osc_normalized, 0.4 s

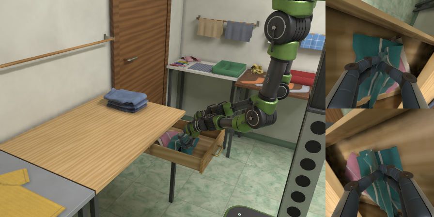R 523 -129 759, 37 0 -93, -92 17 -36, 0, tips 0 -4 143, 12 6 147, -12 6 147. L 511 48 762, 38 0 -93, 91 17 37, 0, tips 0 6 142, 12 -6 145, -12 -7 145. Base. Camera -7 1398 1631, 40 -82 -41, -89 -46 5

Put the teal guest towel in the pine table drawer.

[-0.111, 0.000, -0.082, 0.000, -0.036, -0.001, 1.00, 0.000, 0.000, 0.000, 0.000, 0.000, 0.000, 0.000, 0.000, 0.000, -0.113, 0.004, -0.082, 0.002, -0.031, -0.001, 1.00, 0.000, 0.000, 0.000, 0.000, 0.000, 0.000, 0.000, 0.000, 0.000, 0.000, 0.000, 0.000]
